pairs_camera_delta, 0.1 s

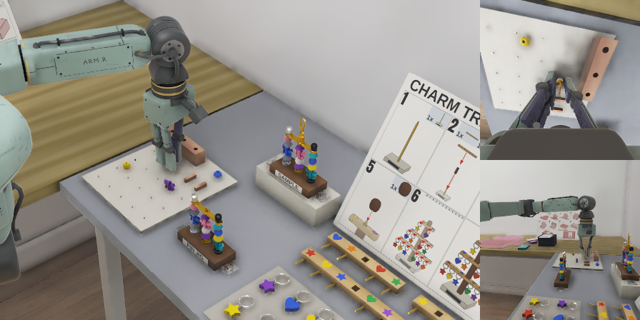R -132 -9 1479, -3 80 60, 64 -45 62, 15. Base. Camera 935, 2 -79 -61

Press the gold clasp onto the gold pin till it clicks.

position x=+0 y=+2 z=+1 rotation rx=+0.1 ry=+0.0 rz=+0.0 | base forward=+0 left=+0 turn_left=+0.0
